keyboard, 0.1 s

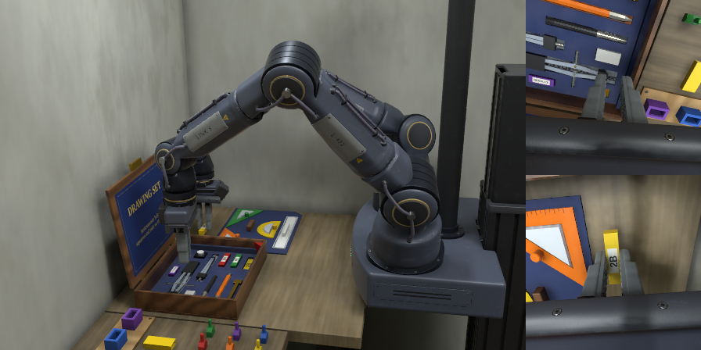R -175 656 1492, 0 100 0, -98 0 22, 13. L -181 574 1152, 0 100 0, -6 0 -100, 16. Base. Camera 695, -1 33 94, 100 3 0

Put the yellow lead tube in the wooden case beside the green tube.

R> d9 r10 s12 x5
